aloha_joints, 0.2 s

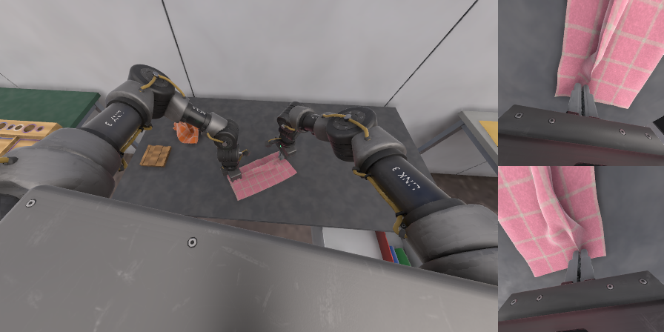R joints 75 -10 -126 39 -56 15 21, 597 -50 818, 0 1 -100, 80 60 1, 2. L joints 80 16 -126 99 -53 -16 118, 437 158 818, 2 0 -100, -79 -61 -2, 2. Torso joints 844. Base. Head 12 60. Camera 115 14 1522, 49 10 -87, 21 -98 0
[1.392, 0.287, -2.199, 1.727, -0.920, -0.286, 2.059, 0.02, 1.312, -0.168, -2.202, 0.677, -0.975, 0.266, 0.361, 0.02, 0.844, 0.000, 0.000, 0.000, 0.210, 1.048]

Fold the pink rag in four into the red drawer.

[1.378, 0.285, -2.201, 1.708, -0.911, -0.288, 2.046, 0.00, 1.298, -0.172, -2.211, 0.658, -0.965, 0.270, 0.354, 0.00, 0.844, 0.000, 0.000, 0.000, 0.210, 1.048]
